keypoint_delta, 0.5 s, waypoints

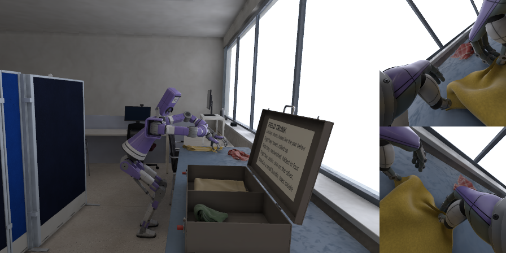R 258 529 2404, 0 100 0, 95 0 -30, 4, tips 17 44 119, 21 62 124, 4 63 123, -13 66 121. L 352 513 2526, 33 91 -26, -73 42 54, 50, tips 15 -14 124, 21 -79 126, 4 -80 125, -12 -80 122. Base. Camera 543, 0 12 99, 100 -3 0

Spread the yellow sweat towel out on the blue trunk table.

R499504500495500502504500499t499494503i500498501m500499502r500495500 L500501500498502503504498498t500501501i500500500r500500500 B500500500
